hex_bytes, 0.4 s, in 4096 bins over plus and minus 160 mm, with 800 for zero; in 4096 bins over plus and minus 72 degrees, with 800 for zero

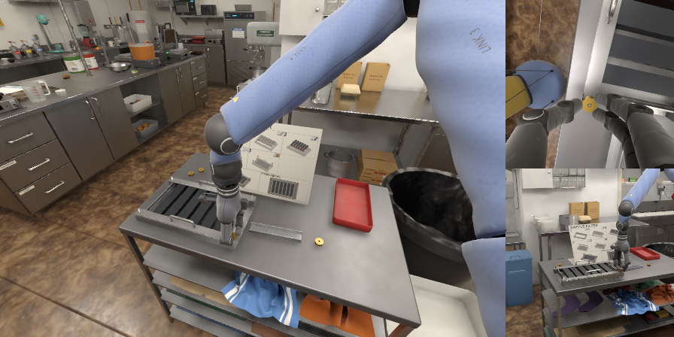R -65 571 444, 0 100 -1, 18 1 98, 16, tips 0 -24 176, 15 16 178, -15 15 177. Head -9 35. Camera 634, 0 58 81, 100 0 0

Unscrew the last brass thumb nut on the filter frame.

7FC80480780E7F9CBCC878007A1805800879804800871802800800
